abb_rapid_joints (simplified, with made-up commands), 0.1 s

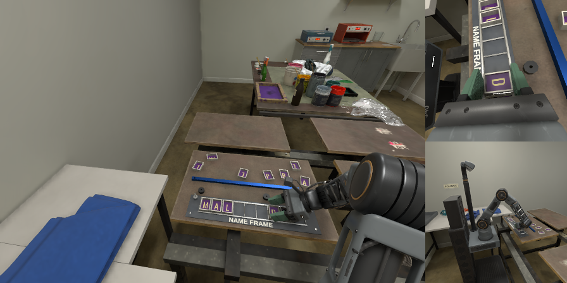R joints 21 29 119 -127 -71 -148, 424 14 34, -1 82 -58, 100 1 0, 52. Torso joints 386. Base. Head 9 37. Camera 25 179 628, 78 12 -61, 15 -99 0
MoveAbsJ [20.9,28.5,119.1,-126.6,-70.8,-147.9], v10, fine, tool0;
g_MoveTo 52.5;
Set_torso [386.2];
Set_base [0.0,0.0,0.0];
Set_head [8.6,37.5];

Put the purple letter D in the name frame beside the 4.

MoveAbsJ [20.9,28.8,119.1,-126.5,-70.6,-148.2], v20, fine, tool0;
g_MoveTo 49.4;
Set_head [8.5,37.6];
